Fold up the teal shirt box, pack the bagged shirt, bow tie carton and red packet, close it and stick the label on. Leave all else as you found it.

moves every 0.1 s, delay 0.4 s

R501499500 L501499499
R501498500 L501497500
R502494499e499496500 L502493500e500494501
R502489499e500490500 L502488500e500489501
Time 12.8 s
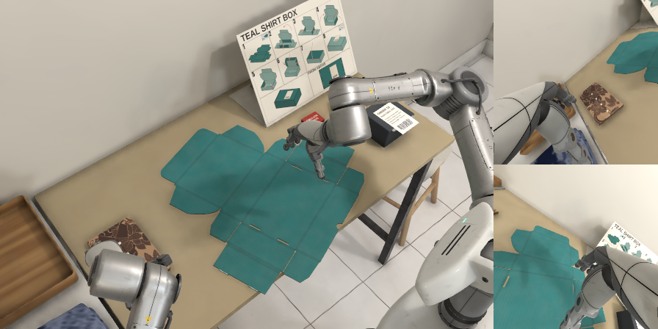C549 R536738461500600500445500583104t509490633i525612635m507613635r489613631e627700480 L436733376500600500555500417104t509510633i525388635m507387635r489387631e451730280

R502483499e500485500 L502483499e500484501
R501479500e499483500 L501479499e500481501
R501475500e499479500 L501474499e499476501
R501475500e499478500 L502475499e499476501
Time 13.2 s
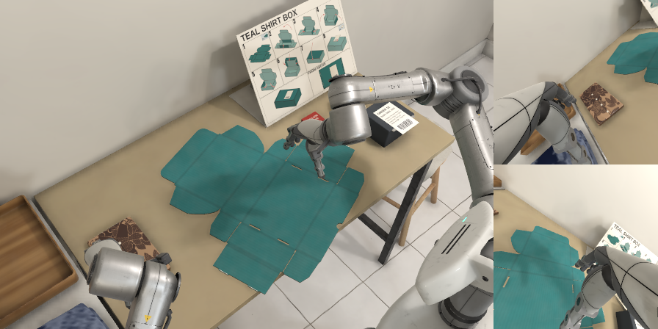C549 R536737461500600500445500583104t509490633i525612635m507613635r489613631e627699480 L436732377500600500555500417104t509510633i525388635m507387635r489387631e451729280

R502478499e499480500 L502478499e500478501
R502480499e499482500 L502480500e500480501
R501480500e499482500 L501480500e499480501
R501481500e499482500 L501480500e500481501
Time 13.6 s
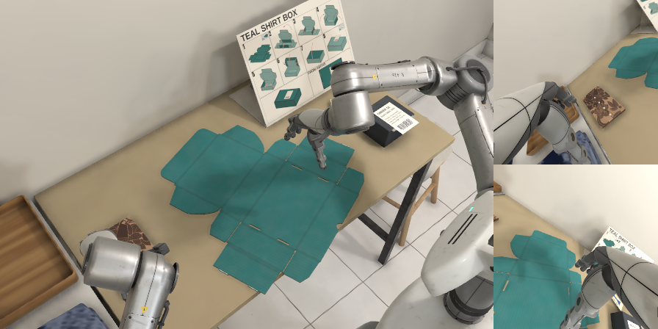C549 R536728461500600500445500583104t509490633i525612635m507613635r489613631e627691480 L436722376500600500555500417104t509510633i525388635m507387635r489387631e451721280

R502481499e499483501 L501481499e500482501
R502479499e499481501 L502479499e500480501
R502478500e500479500 L502477499e500478501
R502479500e500480500 L502478499e500479501
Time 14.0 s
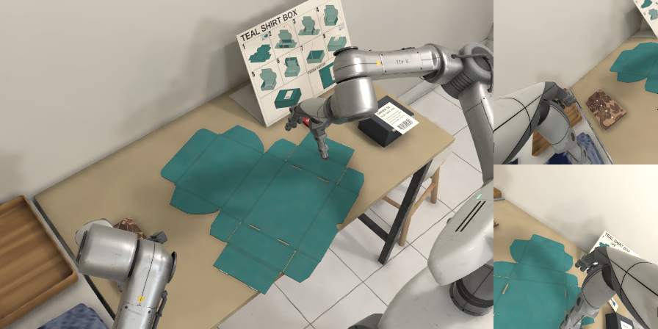C549 R536719461500600500445500583104t509490633i525612635m507613635r489613631e627683480 L436714376500600500555500417104t509510633i525388635m507387635r489387631e451712280

R501478500e499481500 L502478500e500478501
R501479499e499481500 L502478500e500479501
R502482499e499483500 L501482499e500482501
R502483500e499484501 L501482499e500483501
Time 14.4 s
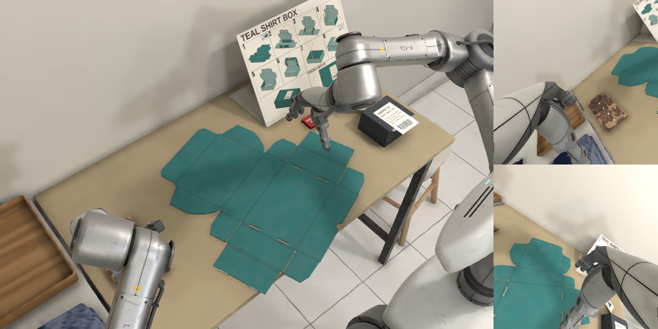C549 R536711461500600500445500583104t509490633i525612635m507613635r489613631e627674480 L436705376500600500555500417104t509510633i525388635m507387635r489387631e451704280

R501479500e499481501 L502479499e500479501
R501476499e499478500 L502476500e500476501
R502478499e499480500 L502478499e499478501
R502480500e500482500 L502479499e499480501
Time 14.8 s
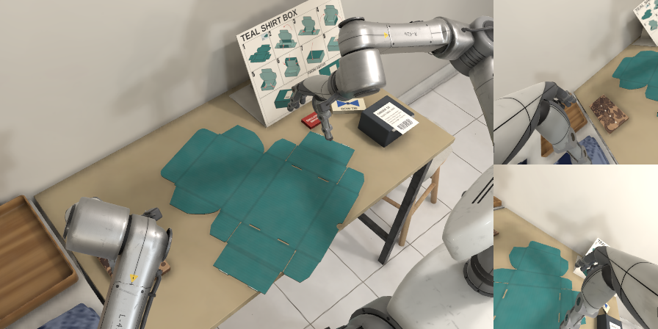C549 R536702461500600500445500583104t509490633i525612635m507613635r489613631e627666480 L436697376500600500555500417104t509510633i525388635m507387635r489387631e451695280

R502482500e500483500 L502481500e499482501
R502483500e499484500 L501482500e499483501
R501482499e499484501 L501482499e500482501
R501482499e499483501 L502482499e500482500
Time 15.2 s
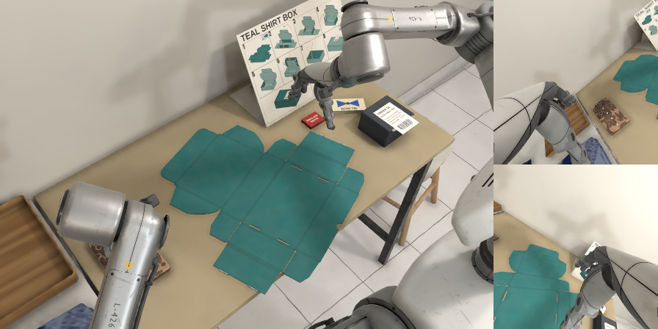C549 R536693461500600500445500583104t509490633i525612635m507613635r489613631e627657480 L436688376500600500555500417104t509510633i525388635m507387635r489387631e451686280

R502486499e499485501 L502486499e500485500
R502491500e500491501 L502491499
hold
hold
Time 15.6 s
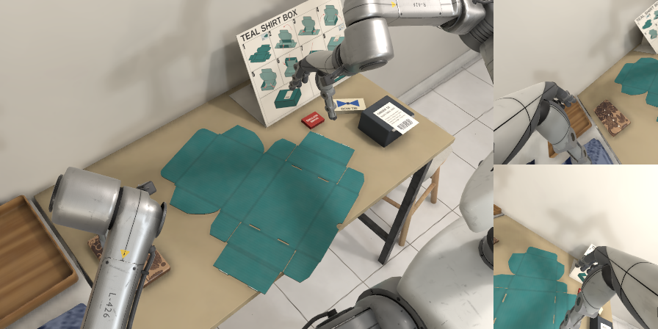C549 R536686461500600500445500583104t509490633i525612635m507613635r489613631e627649480 L436681376500600500555500417104t509510633i525388635m507387635r489387631e451679280

hold
hold
hold
B498500501
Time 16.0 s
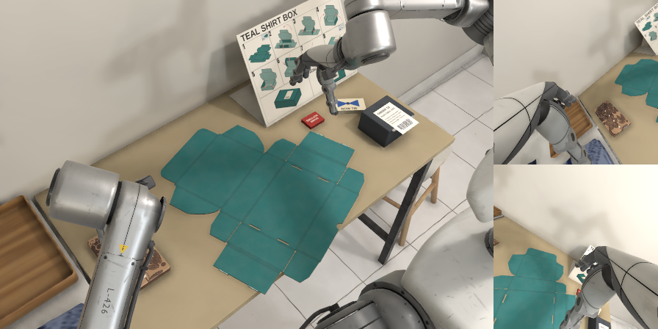C549 R536683461500600500445500583104t509490633i525612635m507613635r489613631e627645480 L436678376500600500555500417104t509510633i525388635m507387635r489387631e451675280

L502498500 B489498505
B474495512
B460492518
B450491523
B446490525
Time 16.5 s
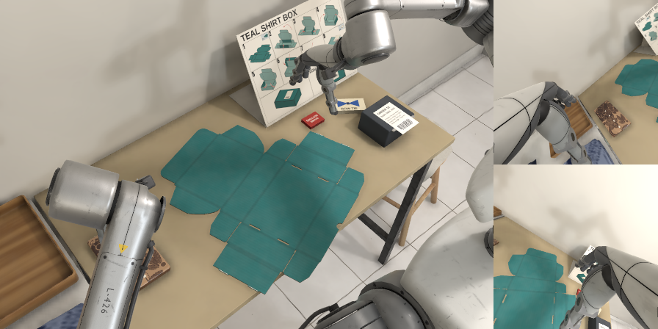C549 R536683461500600500445500583104t509490633i525612635m507613635r489613631e627645480 L436678376500600500555500417104t509510633i525388635m507387635r489387631e451675279

B448490524
B456492520
B470495514
B487497506
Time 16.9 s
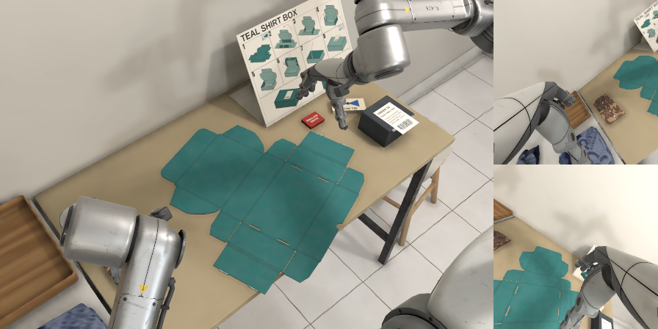C549 R541683447500600500441500581104t509490633i525612635m507613635r489613631e631644470 L445678357500600500559500419104t509510633i525388635m507387635r489387631e465675261

hold
hold
hold
hold
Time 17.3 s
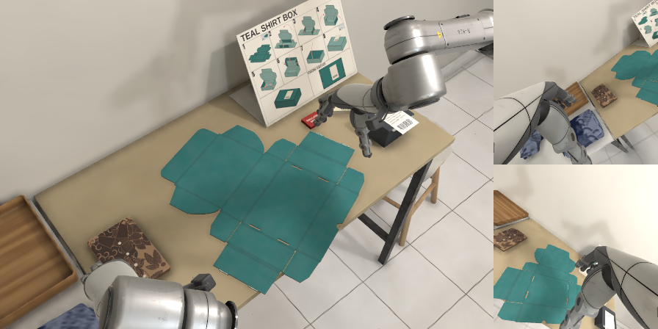C549 R548683430500600500436500577104t509490633i525612635m507613635r489613631e636645458 L457678335500600500564500423104t509510633i525388635m507387635r489387631e483675241

R506496495
hold
hold
hold
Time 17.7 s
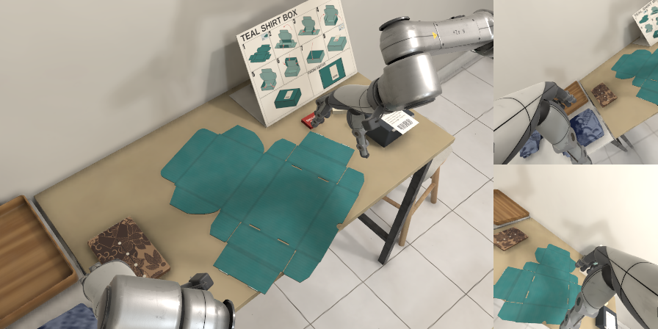C549 R547684431501600500436501577104t509490633i525612635m507613635r489613631e636645458 L457679335501600500564499423104t509510633i525388635m507387635r489387631e483675240

hold
hold
Lt500498501i500498499
Lt503481504i501489496m500492499r500497499
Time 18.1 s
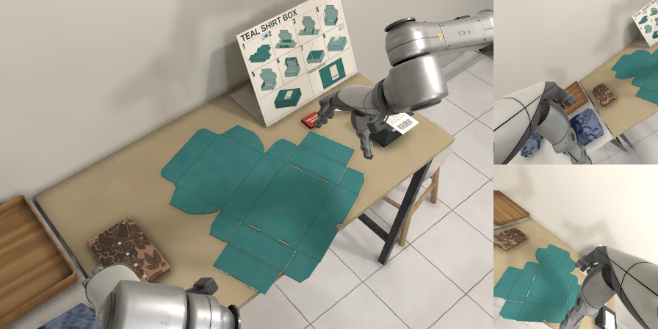C549 R548683429500600500436500577104t509490633i525612635m507613635r489613631e636645458 L458678334500600500564500423104t509510633i525388635m507387635r489387631e483675240

Lt509442502i502473486m499480496r498487496
Lt516410485i503467479m499463488r496478491
Lt518408466i503472478m498458478r494469482
Lt513439467i502484485m499470481r494471479
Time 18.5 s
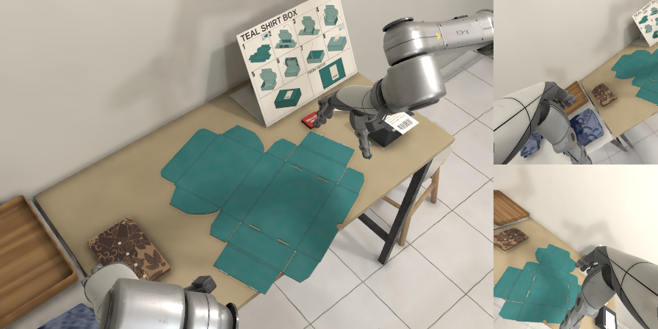C549 R548683429500600500436500577104t509490633i525612635m507613635r489613631e636645458 L457678334500600500564500423104t509510633i525388635m507387635r489387631e483675240

Li501492491m499485488
Lm500494494r498490491
Lt501495495i500495494r500497497
Rt500502501i500502499 Lr500498498
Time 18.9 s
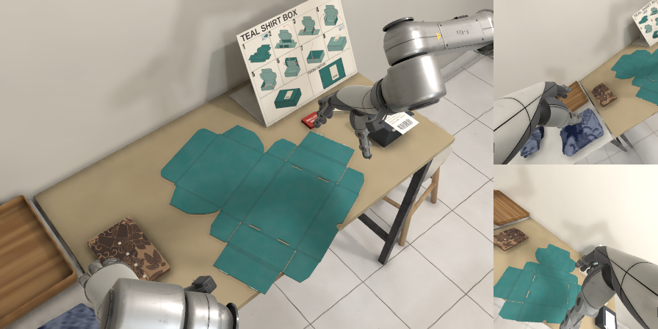C549 R548683429500600500436500577104t509490633i525612635m507613635r489613631e636645458 L457678334500600500564500423067t520442632i527359619m506358628r486370625e483675240

Rt503519504i501511496m500508499r500503499
Rt509558502i502527486m499520496r498513496
Rt516590485i503533479m499536488r496523491
Rt518593466i503528478m498542478r494532482
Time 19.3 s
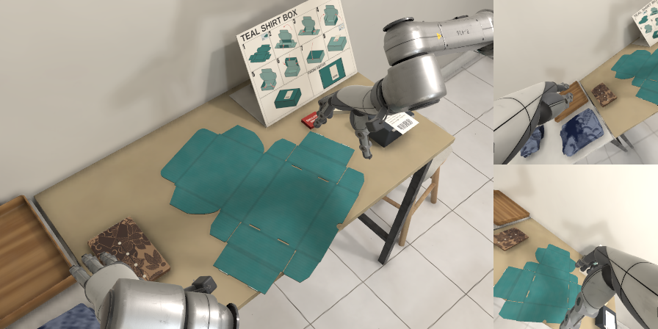C549 R548683429500600500436500577104t509490633i525612635m507613635r489613631e636645458 L458678334500600500564500423039t530398604i528350611m505335611r481344606e483675240

Rt513561467r494529479
Rm499516487
Rt502509491i500505494m500506494r498509492
Rt501505495i500504496r500504496
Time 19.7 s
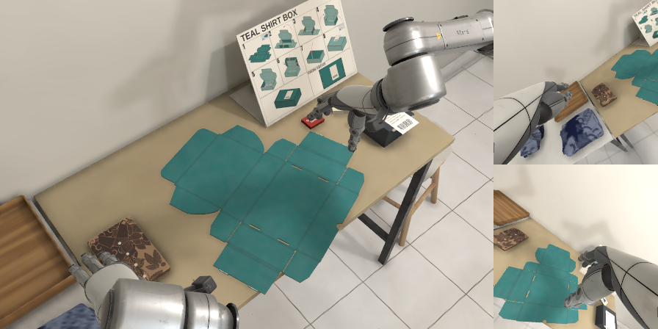C549 R548683429500600500436500577078t517541637i527636623m506633631r487626628e636645458 L458678334500600500564500423037t530395601i528349610m505334610r481344605e483675240

L502499500
L502502502
L501506505500499499500
L501511509500498497500e496506507
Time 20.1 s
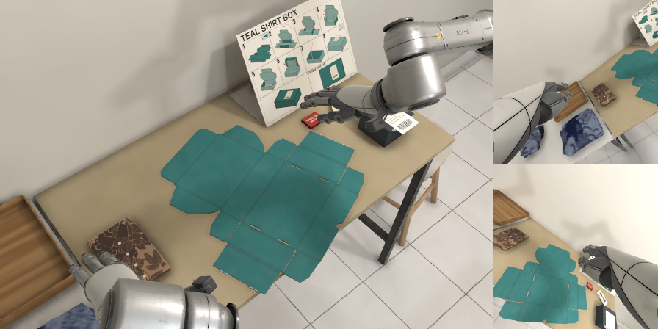C549 R548683429500600500436500577041t530601604i529652608m505664611r481655607e636645458 L458678334500600500564500423037t530395601i528349610m505334610r481344605e483675240

L501516514501497496500e494510512
L502522519501496496500e493512515
L504527523501495496500
L507531528501495495500
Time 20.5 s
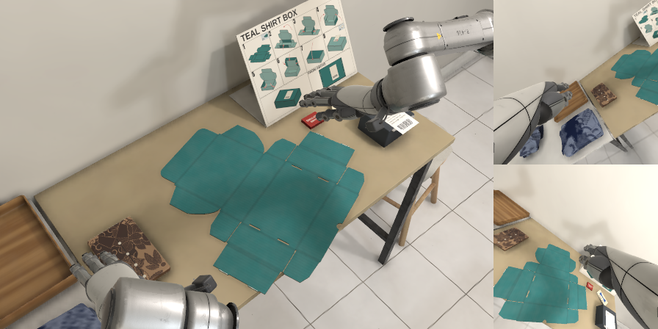C549 R548683429500600500436500577040t530605601i529655605m505666610r481657605e636645458 L458679335501600500564499423037t530395601i528349610m505334610r481344605e483675240

L510534532500495494500e491515523
L514537537500496494500e490514528
L518540540500496495500e490514532
L523542542500497496500e491516533
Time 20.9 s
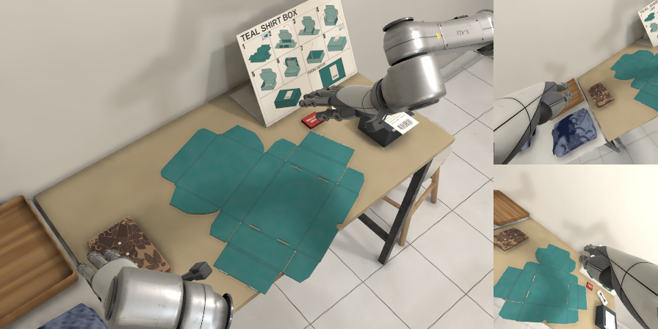C549 R548683429500600500436500577039t530605601i529655605m505666610r481657605e636645458 L458689343507600501568496427037t530395601i528349610m505334610r481344605e481679246

L529542544500497497500e491512537
L534542543499498497500e492511540
L538541542499499498500e493509542
L540540540499500500500e494506542
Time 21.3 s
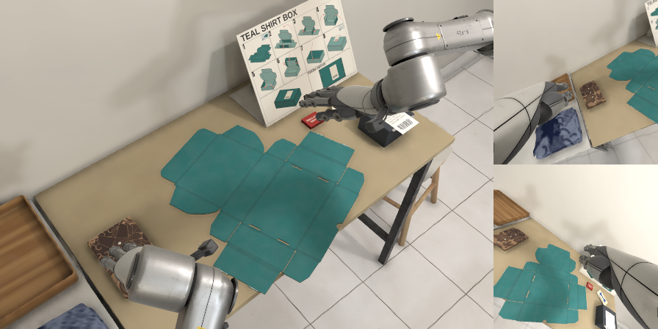C549 R548683429500600500436500577039t530605601i529655605m505666610r481657605e636645458 L463705358516599501572489432037t530395601i528349610m505334610r481344605e476685257

L542539536499501501500e495502542
L544537531499502501500e497501542
L543535525499502502500e499499541
L541532520499503503500e500496539
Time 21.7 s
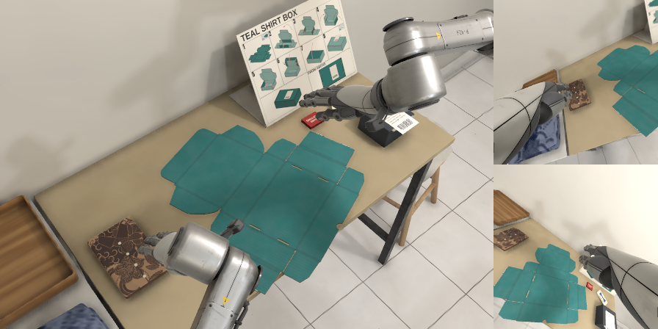C549 R548683429500600500436500577039t530605601i529655605m505666610r481657605e636645458 L476723377520598499574484435037t530395601i528349610m505334610r481344605e473689273

L537530515499503503500e501493537
L533527511499503503500e501491533
L528524506499503504500e502492529
L523521503500503504500e503492526
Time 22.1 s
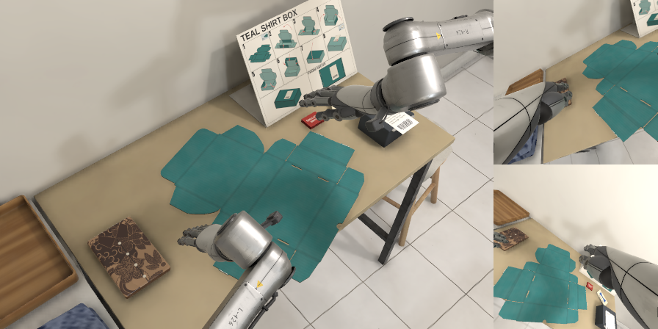C549 R548683429500600500436500577039t530605601i529655605m505666610r481657605e636645458 L493739390518598496573484433037t530395601i528349610m505334610r481344605e471689290

L519517501500503503500e503492522
L515514499499503502500e503494518
L511510498499502502500e502494514
L507507499500502502500e502495511
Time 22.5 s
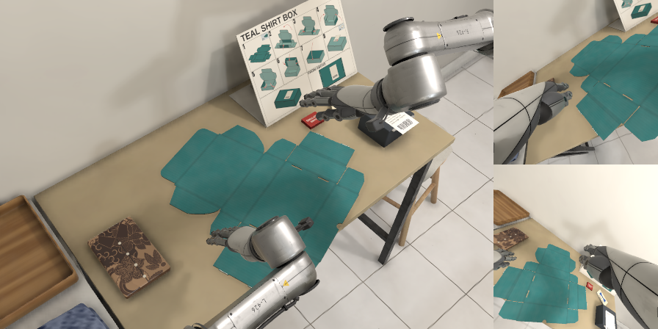C549 R548683429500600500436500577039t530605601i529655605m505666610r481657605e636645458 L506752396512599494571487431037t530395601i528349610m505334610r481344605e472686305

L504503499e501496506
L502501499e501499503
Le500501500
hold
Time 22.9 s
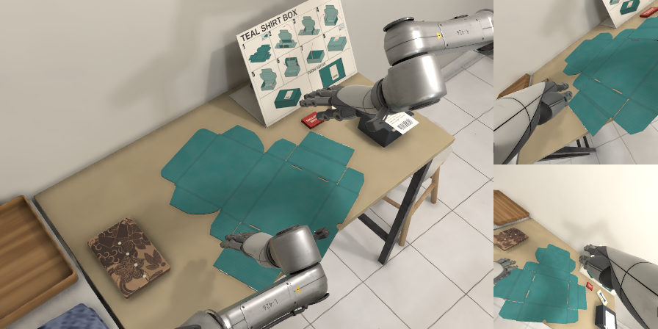C549 R548683429500600500436500577039t530605601i529655605m505666610r481657605e636645458 L512758396508599492568489428037t530395601i528349610m505334610r481344605e472683312

hold
hold
hold
L502498499
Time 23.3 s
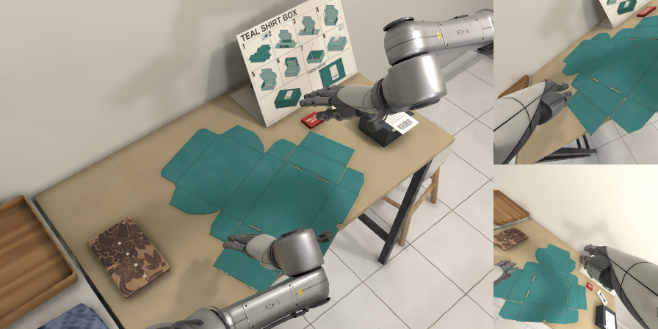C549 R548683429500600500436500577039t530605601i529655605m505666610r481657605e636645458 L513759396507599492568490427037t530395601i528349610m505334610r481344605e473682314

hold
hold
L501499499
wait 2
R501500498499500500500
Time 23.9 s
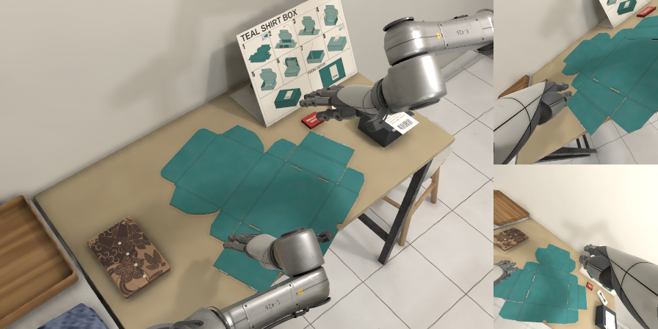C549 R548683429500600500436500577039t530605601i529655605m505666610r481657605e636645458 L513759396507599492568490427037t530395601i528349610m505334610r481344605e473682314

R500502494495501501500
R500505488490502503500e503506502
R500508482484504504500e504507502
R499508476478506505500e506509503
R498506471472508505500e507514504
R497503466466511506500e509515504
R496497464461515505500e511518505
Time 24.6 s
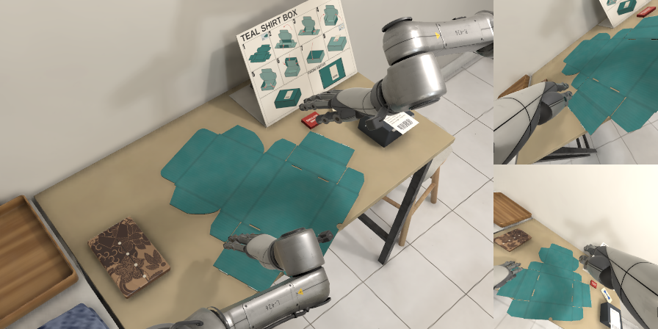C549 R548684427499600493437505578039t530605601i529655605m505666610r481657605e637646458 L513759396507599492568490427037t530395601i528349610m505334610r481344605e473682314

R495489464455519504500e512518504
R492480467449523502500e513521504
R489470475444528499500e515522504
R485462488439532496500e518524504
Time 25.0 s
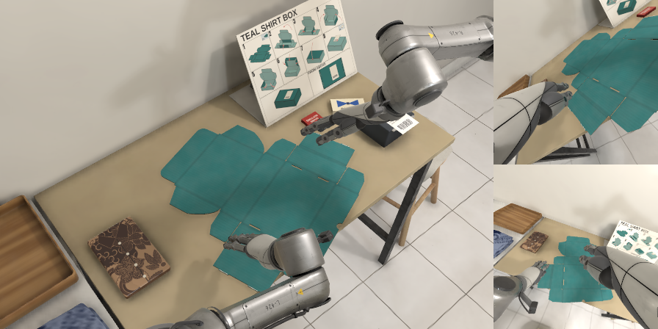C549 R546687413489589456445531577039t530605601i529655605m505666610r481657605e640650460 L513759396507599492568490427037t530395601i528349610m505334610r481344605e473682314

R481456504435535492500e518524503
R478455525431536489500e519526502 Le500501500
R477459547428538485500e520528502
R477469568425539482500e522528500
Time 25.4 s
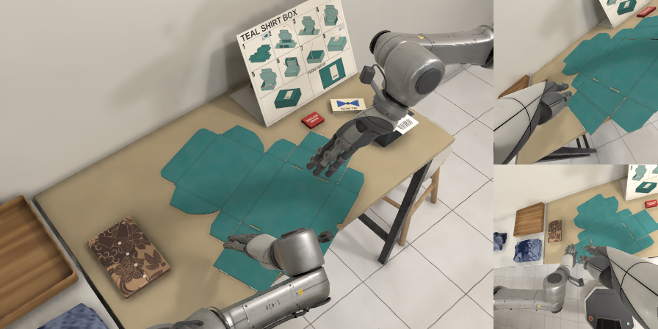C549 R542678398465541416467579552039t530605601i529655605m505666610r481657605e645657461 L513759396507599492568490427037t530395601i528349610m505334610r481344605e473682314

R481485586423539481500e522528499
R487505600421538480500e523526498
R496526607420538480500
R506548609420538480500
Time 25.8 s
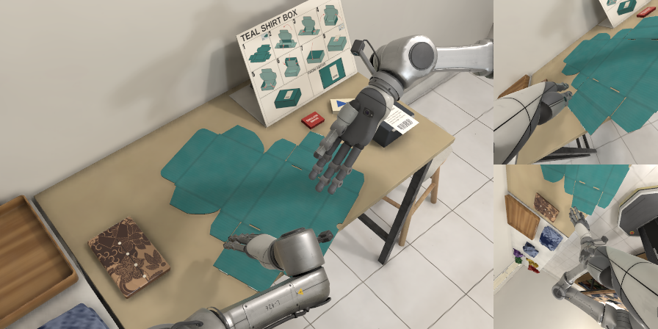C549 R531657408424475441491595470039t530605601i529655605m505666610r481657605e653666462 L513759396507599493568490427037t530395601i528349610m505334610r481344605e473682314

R518565602422537482500
R528579591426537484500
R536588579434539484500e517518495
R540592564447538483500e510517496
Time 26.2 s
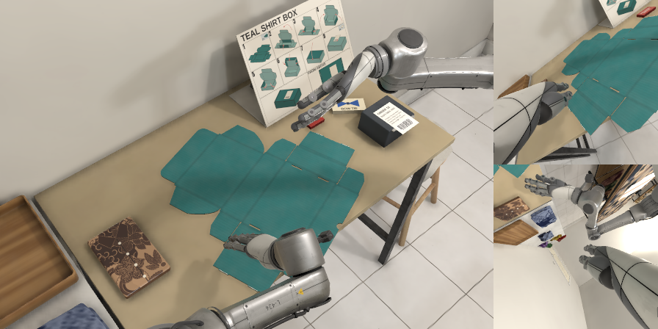C549 R523655445404477514479533408039t530605601i529655605m505666610r481657605e663675462 L513759396507599492568490427037t530395601i528349610m505334610r481344605e473682314

R543593548459534480500e505514497
R546590533466530478500e501512498
R548582516470525477500e501510498
R548573504473521478500e501508498
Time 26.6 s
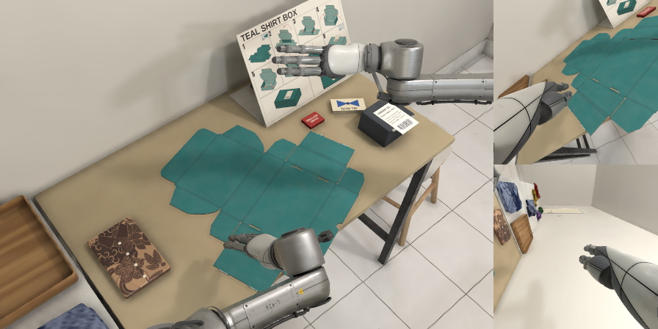C549 R534692492432553550427449455039t530605601i529655605m505666610r481657605e671682460 L514759396507599492568490427037t530395601i528349610m505334610r481344605e473682314

R545561495476517480500e499506499
R540550489479514483500e499506499
R533538487483511486500e497505500
R525527488488508489500e497503500
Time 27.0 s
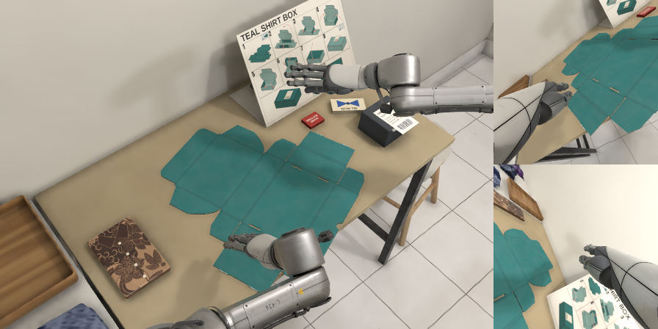C549 R551727507469588535408463511039t530605601i529655605m505666610r481657605e674687459 L513759396507599492568490427037t530395601i528349610m505334610r481344605e473682314

R517518490492505492500e497503500
R509508494495502495500
R503502497
hold
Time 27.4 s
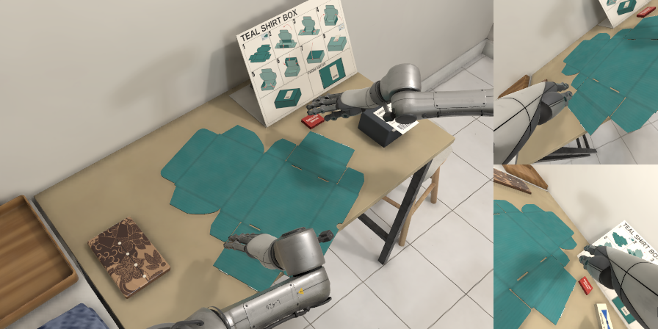C549 R572754503501600504409500541039t530605601i529655605m505666610r481657605e675689458 L514759396507599492568490427037t530395601i528349610m505334610r481344605e473682314

hold
hold
hold
R500498498
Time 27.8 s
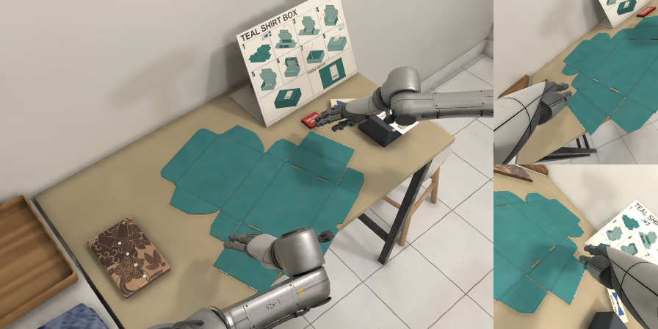C549 R577759500509599495411511545039t530605601i529655605m505666610r481657605e675690458 L514759396507599492568490427037t530395601i528349610m505334610r481344605e473682314

R500497498
R501497498
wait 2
R501521499 L501521500
R502542500 L501543500e507529505
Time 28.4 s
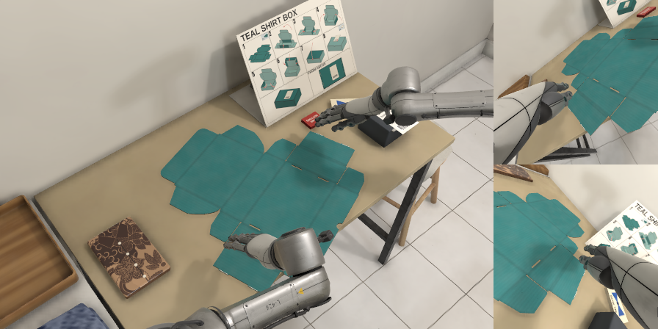C549 R577759500510599495411511545039t530605601i529655605m505666610r481657605e675689458 L514759396507599492568490427037t530395601i528349610m505334610r481344605e473682314

R503548500 L501548500e508531505
R502539500 L501538500e507525503
R501529498501500501500 L501529499
R501522498 L501522498
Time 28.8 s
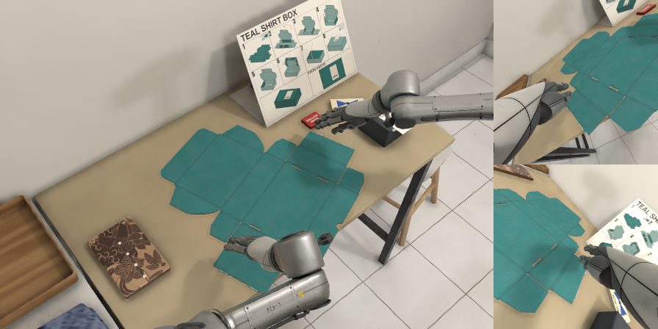C549 R577765500510599495411511545039t530605601i529655605m505666610r481657605e675691458 L514765396507599492568489427037t530395601i528349610m505334610r481344605e473684314

R501518499 L501520498
R500517499 L500518499
R500511499 L500511499
Li501497496
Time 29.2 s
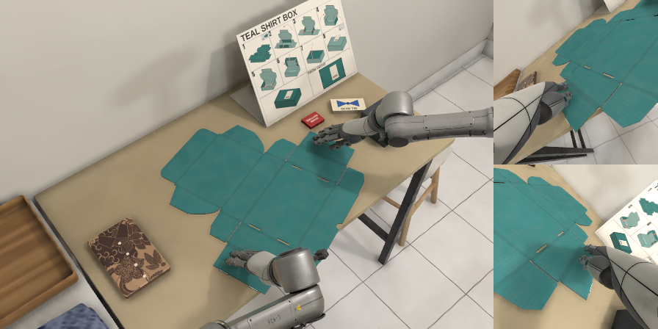C549 R578781500509599495411510545039t530605601i529655605m505666610r481657605e672700456 L514780396507599492568489427037t530395601i528349610m505334610r481344605e476695315

R500504499m501497504 Lm500503504
Li502497496m500504505
R500503497499501497500m501496505 L499504499m500505506
R502502491m501495506r499500501 L496503495i502497495
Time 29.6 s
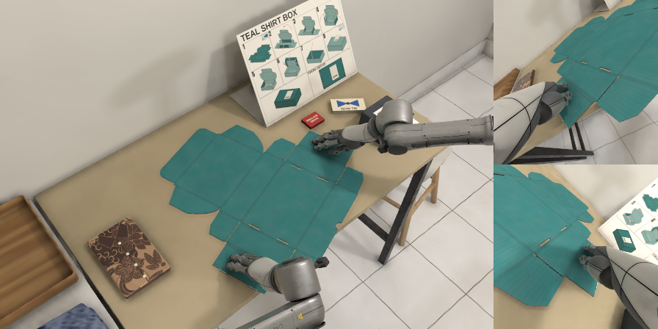C549 R578786500507600496411508545041t530605601i529655605m504669605r481657605e671705454 L514785396505600494568492427040t530395601i528347608m505332606r481344605e478700315

R504502483498502497500i500501499m501494507 L492503490497502497500m500506507
R506502475498503498500i501501499r500499501 L490503486497503497500i501497495m499507508e493489488
R507502470499503498500i501501498r501497503 L488503483497503498500i500497495
R509502465499503498500i500500499m504493509 L486503481497503498500i500497494m498508510
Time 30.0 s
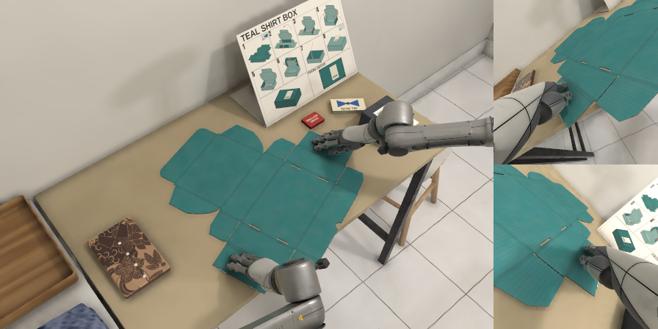C549 R578786500507600497412507546041t531605601i529655604m504669605r481657605e672705454 L514786396505600495568493427040t530395601i529346607m505331607r481344605e478701314

R509502463498504498500m504493509r501500500 L485503479497504497500i500496493m497509510
R509502461498504497500i500500499m505492510 L485502479497504497500i500495492m497510511
R508503461498504497500m505491511 L485503479497504497500i500496494m497510511
R508503460498504498500 L484503479497504498500i500498498m496511512e494486482
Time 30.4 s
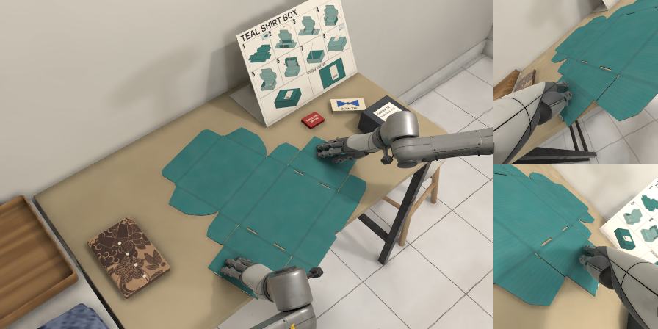C549 R580786491507600497414507550041t531605601i529656604m502669605r481656606e678707452 L510786391504600494564493424041t530395601i530345605m506331606r481344605e476699309

R508503460497504498500m505489511e508507494 L485504480497504498500
R508503460497503497500i500502497m505489511e506506494 L485503481497504497500i500500499m496512513
R507504460497503497500i500502496e505508493 L485504480497503497500i499501501m496512513
R506504462498503497500i500503496m506490511 L486504481497503498500i499503503m496513513
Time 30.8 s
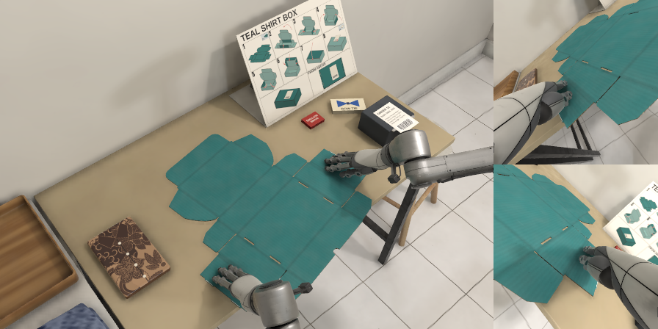C549 R584786476506600497418507557040t531605601i529654606m503669607r481657605e685712448 L504786384504600494559493419042t530395601i530343602m506331606r481344605e473695300

R506504466498503497500i500503495 L488504483497503498500m496513513
R506504471497503497500i500503494m505489511 L490504486497502497500m496514514
R504504476i500504493 L492504488496501497500
R503503484497500497500i500503496 L495504492
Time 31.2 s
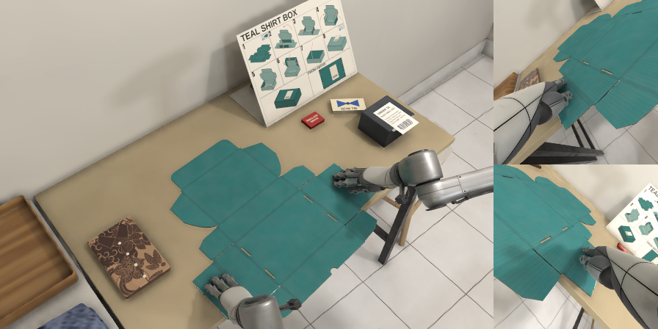C549 R586785460505600496422506562039t531605601i529653607m504667608r481657605e691716443 L498785377503600494553493415041t530395601i529343602m506332607r481344605e472690291

Ri500502498m504488512 L498504495
Rm504488512 Lm497513513
R501504497i500502497 Lm497514514
R501502498i500502497 L500502497
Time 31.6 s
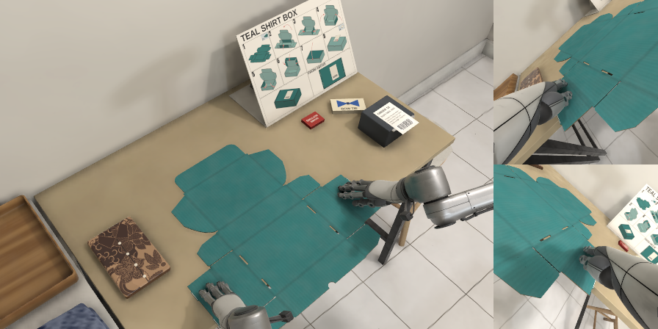C549 R588785450505600496424506565040t531605601i529654606m505667608r481657605e693721440 L494785372503600494549493413040t530395601i529345604m505333609r481344605e471688285

R500491500i500500499m503488513 L501488499
R499480504497498497500i500499501 L504475501
R498482507498496498500 L508476502498500498500m498510509e497481507
R498489511499494500500m499500500 L513484502m501497497
